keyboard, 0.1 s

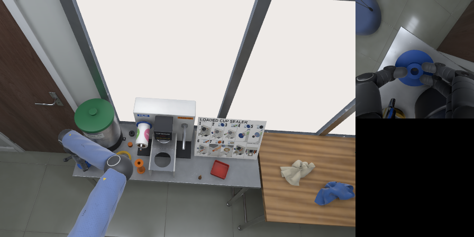R -560 1521 553, -3 100 4, -44 -5 90, 28, tips 0 -27 158, 15 24 160, -15 23 160. Base. Camera 1550, 2 86 50, 100 -3 0

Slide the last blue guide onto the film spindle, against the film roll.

> a2 r16 s15 i3 e1 j3 x15 thumb 0 1 0
